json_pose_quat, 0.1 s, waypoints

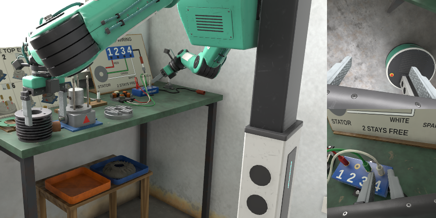R 704 -534 69, 74 24 -63, 30 -95 -2, 24. L 408 422 149, 0 0 -100, 0 -100 0, 110. Base. Camera -439 1086 473, 53 -80 -27, -83 -56 3
{"right": {"position": [0.704, -0.534, 0.069], "rotation": [0.072, -0.893, -0.132, -0.424], "gripper": 0.024}, "left": {"position": [0.408, 0.422, 0.149], "rotation": [0.001, 1.000, 0.000, -0.001], "gripper": 0.110}, "base": [0.000, 0.000, 0.000]}

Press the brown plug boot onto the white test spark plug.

{"right": {"position": [0.677, -0.550, 0.089], "rotation": [0.070, -0.924, -0.110, -0.358]}, "left": {"position": [0.408, 0.423, 0.148], "rotation": [0.000, 1.000, 0.000, -0.001]}, "base": [0.000, 0.001, 0.001]}
